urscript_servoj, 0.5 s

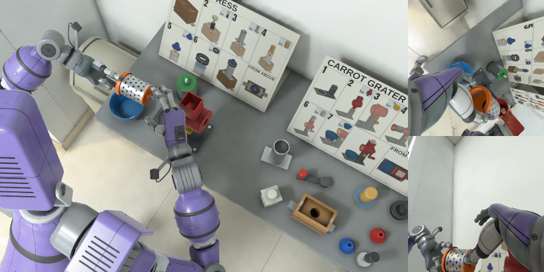R joints 32 39 -13 139 57 -27 34, 426 -39 260, 31 89 -34, 67 5 74, 80, tips 15 -1 125, 24 95 126, 6 94 125, -10 40 66. L joints 53 45 -16 110 99 -82 126, 465 107 182, 3 -100 3, -17 2 98, 66, tips 15 -8 125, 24 -88 125, 6 -89 125, -10 -42 56. Torso joints 468. Base. Camera 85 -427 1369, 29 19 -94, 52 -85 -1
servoj([0.5625, 0.6855, -0.2216, 2.4224, 0.9871, -0.4698, 0.5966]) # right
rq_move(42) # right
set_thumb([0.015, -0.001, 0.125]) # right
set_index([0.024, 0.095, 0.126]) # right
set_middle([0.006, 0.094, 0.125]) # right
set_ring([-0.010, 0.040, 0.066]) # right
servoj([0.9284, 0.7870, -0.2783, 1.9215, 1.7196, -1.4284, 2.2020]) # left
rq_move(80) # left
set_thumb([0.015, -0.008, 0.125]) # left
set_index([0.024, -0.088, 0.125]) # left
set_middle([0.006, -0.089, 0.125]) # left
set_ring([-0.010, -0.042, 0.056]) # left
set_torso([0.468])
set_base([0.000, 0.000, 0.0000])

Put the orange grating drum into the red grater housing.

servoj([0.6588, 1.0999, -0.0152, 2.2845, 1.3914, -0.6477, 0.5243]) # right
set_thumb([0.014, -0.001, 0.125]) # right
set_middle([0.006, 0.095, 0.125]) # right
servoj([1.1276, 0.5791, -0.5023, 1.7571, 1.6279, -1.4870, 2.3538]) # left
rq_move(119) # left
set_thumb([0.017, -0.044, 0.118]) # left
set_index([0.022, -0.070, 0.124]) # left
set_middle([0.005, -0.069, 0.121]) # left
set_base([0.000, 0.000, -0.0001])
